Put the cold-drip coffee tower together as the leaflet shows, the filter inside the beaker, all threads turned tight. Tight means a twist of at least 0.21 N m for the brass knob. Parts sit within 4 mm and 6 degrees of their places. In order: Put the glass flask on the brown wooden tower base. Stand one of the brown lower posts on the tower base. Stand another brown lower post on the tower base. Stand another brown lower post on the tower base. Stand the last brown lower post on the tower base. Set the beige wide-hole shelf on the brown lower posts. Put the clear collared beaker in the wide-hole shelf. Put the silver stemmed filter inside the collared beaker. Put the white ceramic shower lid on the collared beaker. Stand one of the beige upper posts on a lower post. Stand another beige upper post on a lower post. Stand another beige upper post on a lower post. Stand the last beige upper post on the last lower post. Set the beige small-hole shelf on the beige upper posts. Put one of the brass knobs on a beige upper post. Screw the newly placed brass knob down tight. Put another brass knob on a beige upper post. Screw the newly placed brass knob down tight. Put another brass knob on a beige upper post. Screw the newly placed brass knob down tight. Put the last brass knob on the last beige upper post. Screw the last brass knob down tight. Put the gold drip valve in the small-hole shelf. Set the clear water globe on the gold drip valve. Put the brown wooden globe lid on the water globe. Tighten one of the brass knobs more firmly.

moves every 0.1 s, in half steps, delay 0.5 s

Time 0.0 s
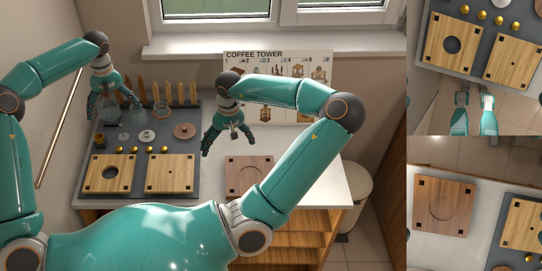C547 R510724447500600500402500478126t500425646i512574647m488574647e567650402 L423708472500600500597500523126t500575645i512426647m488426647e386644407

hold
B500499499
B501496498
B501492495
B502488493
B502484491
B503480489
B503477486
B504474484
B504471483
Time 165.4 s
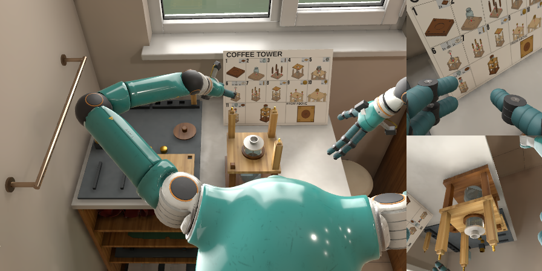C547 R588711444449584519465500406126t500425646i512574647m488574647e674688390 L507729514543567561582500443032t500525645i512476646m488476647e423675435

L443556573503468499500
L451556576503468499500e536540533
L461552574503468499500e546540536
L476542560503474499500e545536531
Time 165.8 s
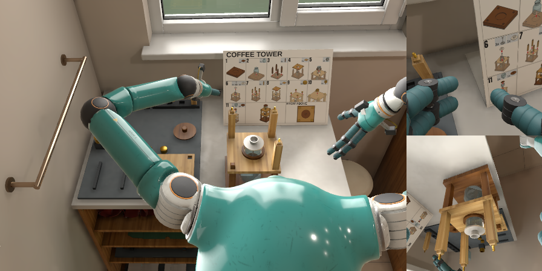C547 R588711444449584519465500406126t500425646i512574647m488574647e674688391 L492741529527566570593501464032t500525645i512476646m488476647e424681438

L490532541503480499500
L498516520
L501506505500496500500
hold
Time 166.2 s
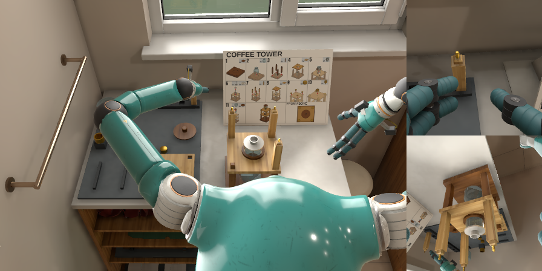C547 R588711444449584519465500406126t500425646i512574647m488574647e674688391 L480753545510565575599500487032t500525645i512476646m488476647e430690444

L500500500
hold
hold
hold
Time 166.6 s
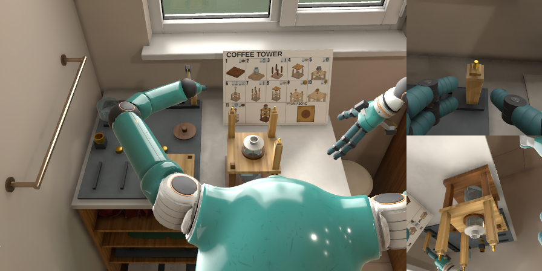C547 R588711444449584519465500406126t500425646i512574647m488574647e674688390 L477759553501564577600500499032t500525645i512476646m488476647e437696449

L499500502
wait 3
L500508512
L502518524500502500500
L503526530
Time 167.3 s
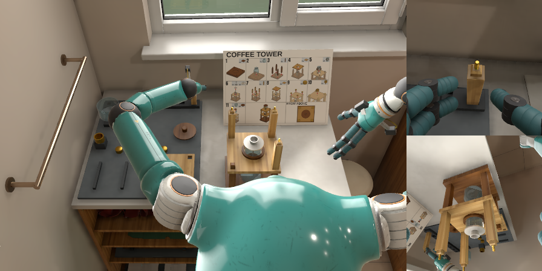C547 R588711444449584519465500406126t500425646i512574647m488574647e674688390 L477759553501564577600500499032t500525645i512476646m488476647e437696449

L502526532
L501522526
L501516522
L500510512
hold
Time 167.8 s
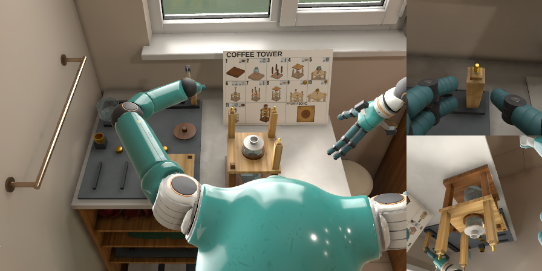C547 R588711444449584519465500406126t500425646i512574647m488574647e674688390 L477760555501564577600500499032t500525645i512476646m488476647e440698451

hold
L500498500t500496500i500504500m500506499
hold
Lt500496500i500505500m500506499
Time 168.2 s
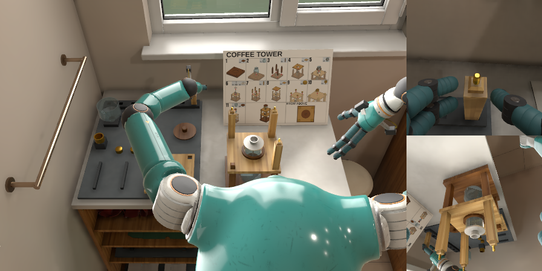C547 R588711444449584519465500406126t500425646i512574647m488574647e674688391 L477765561501564576600500498032t500525645i512476646m488476647e446702453

Lt500496500i500505500m500505500
Lt500496500i500505500m500504500
Lt500496500i500505500m500504500
Lt500501500i500505500m500499500
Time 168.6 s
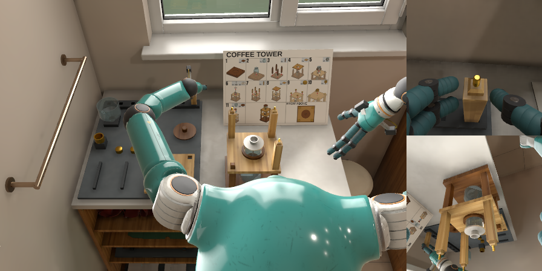C547 R588711444449584519465500406126t500425646i512574647m488574647e674688390 L477766562501564577600500498028t500523645i512477646m488478647e446702454

Lt500493497i500504498m500505498
Lt500481491i500513494m500515494
Lt500469484i500521490m500523490
Lt500469483i500524489m500525489
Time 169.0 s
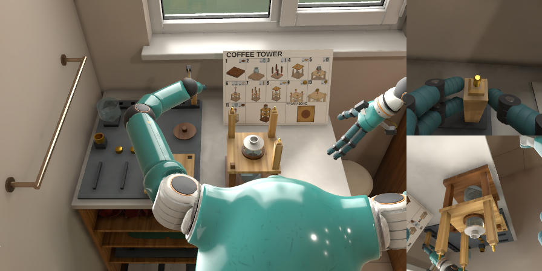C547 R588711444449584519465500406126t500425646i512574647m488574647e674688390 L477766562501564577600500498020t500520646i512483647m488483647e446702454

Lm500525488
hold
hold
L502480501i500524489
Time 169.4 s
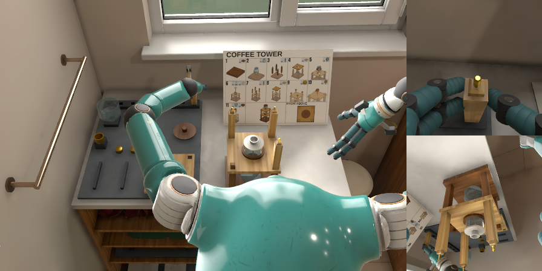C547 R588711444449584519465500406126t500425646i512574647m488574647e674688390 L477766562501564577600500498017t500518644i512484646m488484646e446702454

L502460501
L501450498500502500500
L500456496500504500500
L501462491500512500500
L503472483499520502500
L506474471499524502500
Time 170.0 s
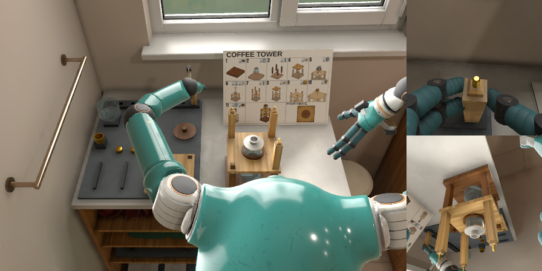C547 R588711444449584519465500406126t500425646i512574647m488574647e674688391 L477764562501564577600500498015t500517644i512484646m488484646e446702454

L512472456500526500500
L516470437500530500500
L520466419499534502500e442458457
L523464407499536502500e443454450
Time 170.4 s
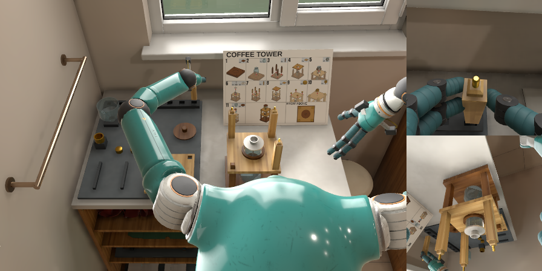C547 R588711444449584519465500406126t500425646i512574647m488574647e674688390 L478754561504564577600500494015t500517644i512484646m488484646e443696452

L523464402500534500500e445460447
L521468401500534500500e450466447
L521470401497534501500
L521468401497532501500
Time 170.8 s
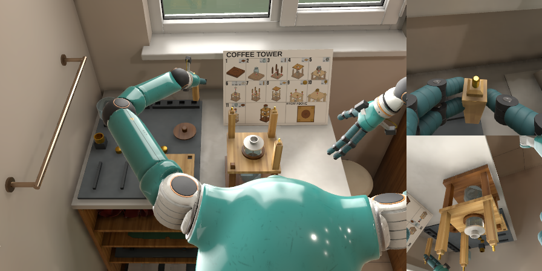C547 R588711444449584519465500406126t500425646i512574647m488574647e674688390 L481748552519564574597501475015t500517644i512484646m488484646e433690446

L521466401498532499500
L522468399498532499500
L524468400498534499500
L526468404498534499500
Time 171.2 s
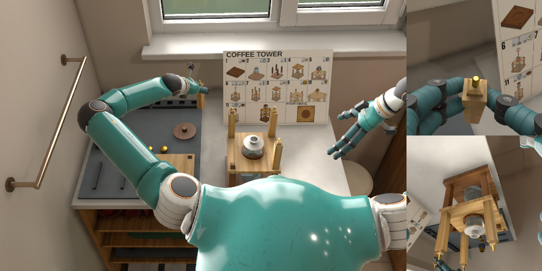C547 R588711444449584519465500406126t500425646i512574647m488574647e674688390 L486741531536564567587502451015t500517644i512484646m488484646e421681435

L529468403498534499500
L533470404498536499500
L537472406498538499500
L542474409498538499500
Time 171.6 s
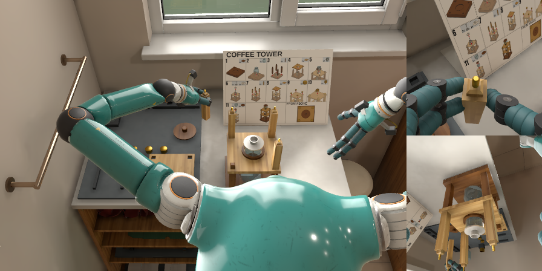C547 R588711444449584519465500406126t500425646i512574647m488574647e674688390 L491734509551565556573502432015t500517644i512484646m488484646e413676423

L547478409498538499500e499488490
L551482414499538497500
L552486419499538497500
L550496423499536497500
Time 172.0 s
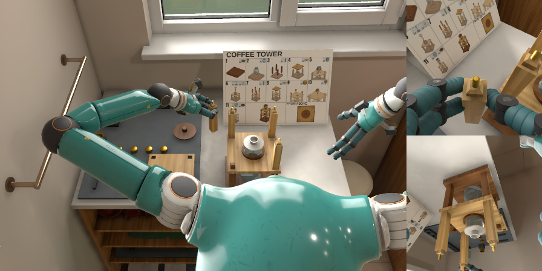C547 R588711444449584519465500406126t500425646i512574647m488574647e674688390 L498727488564565542554501416015t500517644i512484646m488484646e408674413

L546498430499534497500t500471485i500524488
L534502446499528497500
L524504463499520497500
L513502482
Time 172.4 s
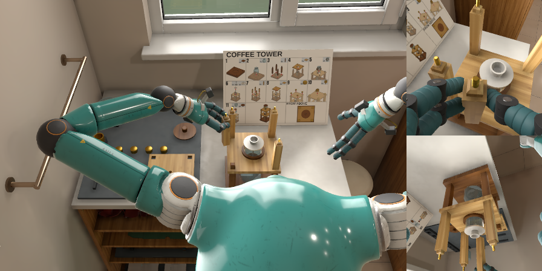C547 R588711444449584519465500406126t500425646i512574647m488574647e674688390 L509721468573564522529501404015t500517644i512484646m488484646e407672410

L503500495500504500500
hold
hold
L484504500499496502500
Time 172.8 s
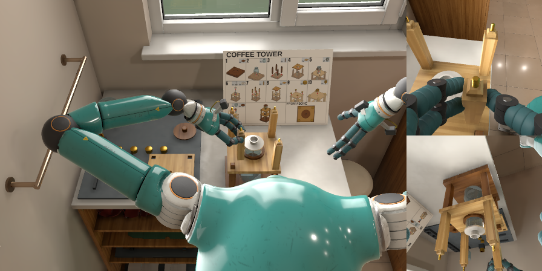C547 R588711444449584519465500406126t500425646i512574647m488574647e674688390 L518721453577563504505500400015t500517644i512484646m488484646e409673414

L466508499501494503500
L462508498502492504500
L466510499501492503500
L479514499501496503500
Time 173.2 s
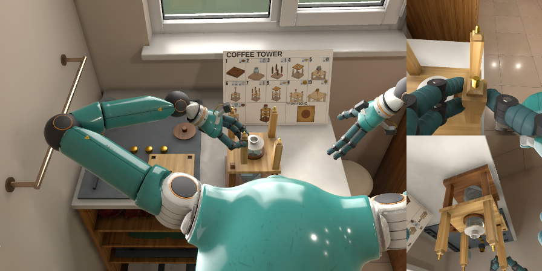C547 R588711444449584519465500406126t500425646i512574647m488574647e674688390 L520721450578563500500500400015t500517644i512484646m488484646e409674416

L493518500
L499512502
L500504500
hold
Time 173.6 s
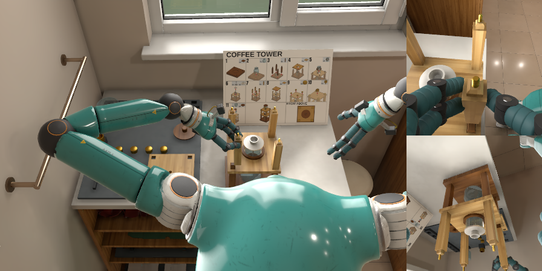C547 R588711444449584519465500406126t500425646i512574647m488574647e674688390 L514722450577564503504501400015t500517644i512484646m488484646e407673410

hold
L500506500500498500500
L500514500
L500518500500498500500
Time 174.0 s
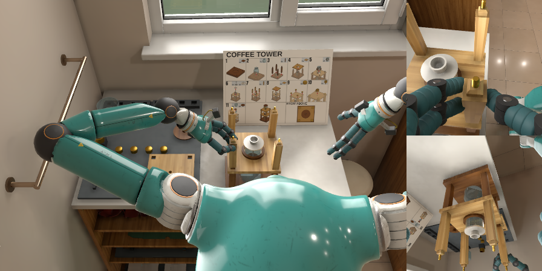C547 R588711444449584519465500406126t500425646i512574647m488574647e674688390 L512725450576565505505501400015t500517644i512484646m488484646e406673407

L500516500500498500500
L500508500
hold
hold
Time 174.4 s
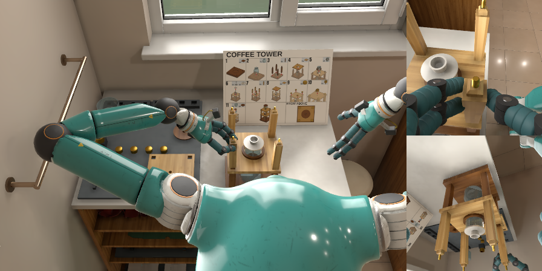C547 R588711444449584519465500406126t500425646i512574647m488574647e674688390 L512726450576565505506501400015t500517644i512484646m488484646e406673407

hold
L500502500t500485494i500513495m500514495
L500500500t500499500i500501500m500501500
Lt500501500i500499500m500499500
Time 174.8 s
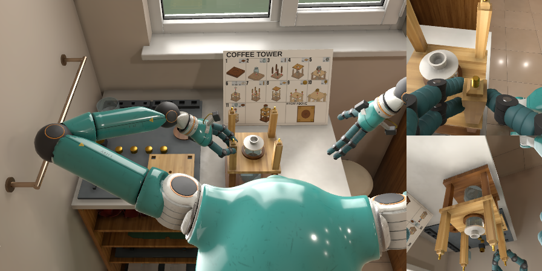C547 R588711444449584519465500406126t500425646i512574647m488574647e674688390 L512728450576565506507501400015t500517644i512484646m488484646e406674408

Lt500502500i500497500m500497500
Lt500503500i500497500m500497500
L500500500t500506500i500493500m500493500
Lt500507500
Lt500504500
L497498501
L484486500t500500501
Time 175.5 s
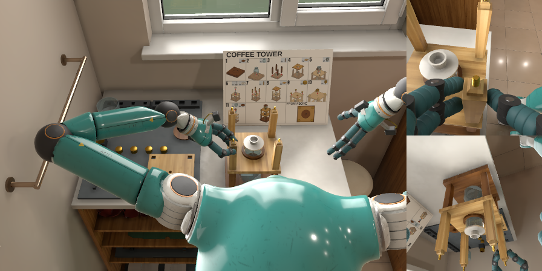C547 R588711444449584519465500406126t500425646i512574647m488574647e674688390 L512728450576565506507501400021t500520645i512482646m488481647e406674408

L470474499500498500500
L469476498496494502500
L477486500492492505500
L483496506491490507500
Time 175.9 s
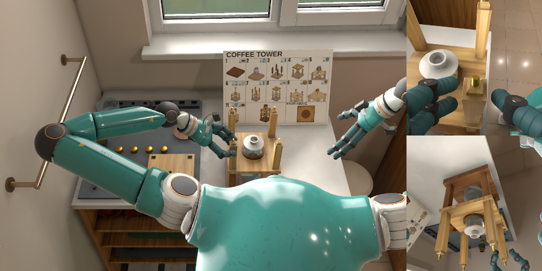C547 R588711444449584519465500406126t500425646i512574647m488574647e674688390 L512728450576565506507501400033t500526645i512476646m488475647e406674408

L482504510491486507500
L477510515489482507500
L474516517487480511500
L465524524483476513500
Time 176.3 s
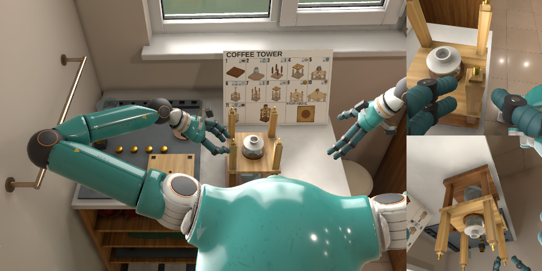C547 R588711444449584519465500406126t500425646i512574647m488574647e674688390 L506724450575566507510499401033t500526646i512475646m488475647e404672401

L458532531482472515500
L456538532482470515500
L458540528484470516500
L458540524484470516500
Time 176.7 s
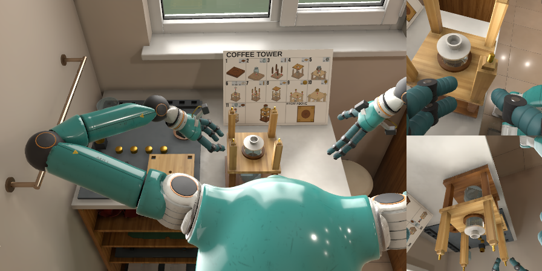C547 R588711444449584519465500406126t500425646i512574647m488574647e674688390 L502725452570570510522492403033t500526646i512475646m488475647e404671399

L460538521483470518500
L461538519483470518500
L463538515485470517500
L463538511485470517500
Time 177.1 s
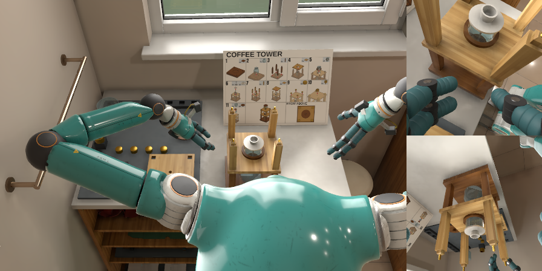C547 R588711444449584519465500406126t500425646i512574647m488574647e674688390 L492733458560579514543483411033t500526646i512475646m488475647e404672400

L463536508485468517500
L463538508485468517500e504500516
L463538508485470517500
L462536510485470517500
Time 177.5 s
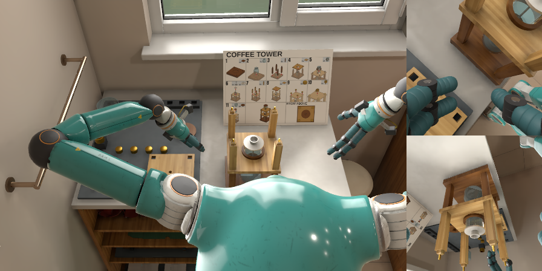C547 R588711444449584519465500406126t500425646i512574647m488574647e674688390 L483741463546587515563479426033t500526646i512475646m488475647e404673402

L460540509485468517500
L461540512486468515500
L462540513486468515500
L464540514488468516500
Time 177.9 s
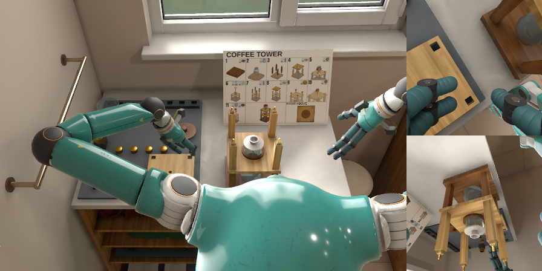C547 R588711444449584519465500406126t500425646i512574647m488574647e674688390 L475750464532594514581480445033t500526646i512475646m488475647e405674405

L468538511489470514500
L476534509490474513500
L483528509491478511500
L490522506492482509500
